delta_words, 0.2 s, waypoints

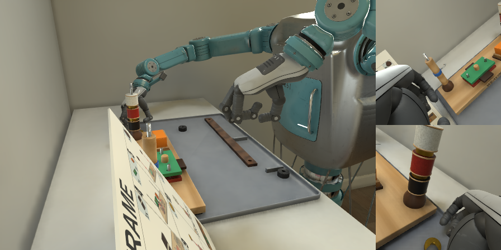R -171 350 876, 26 91 -31, -76 -1 -65, 23, tips 17 20 106, 17 74 108, 6 44 74. L 113 186 468, -2 98 19, 99 0 13, 17, tips 17 -24 106, 17 -70 107, 6 -44 74. Base. Camera 384, 0 37 93, 100 1 0

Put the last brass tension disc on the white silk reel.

R right 1 down 18 open 1t500500500i500501500m500500500 L right 1 tipaway 0 open 1i500499501m500500500 B500500500
